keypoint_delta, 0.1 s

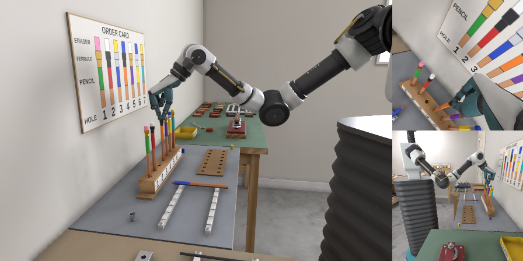R -116 168 816, -2 100 1, -100 -2 -7, 0, tips 14 41 124, 17 51 125, 7 44 65, -10 41 58, -22 41 52. Base. Camera 1254, 0 26 97, 100 1 0

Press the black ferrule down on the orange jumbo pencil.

R499504500503500501503501501t502506498i501492497m500500500r500500500l500500500 B500500500
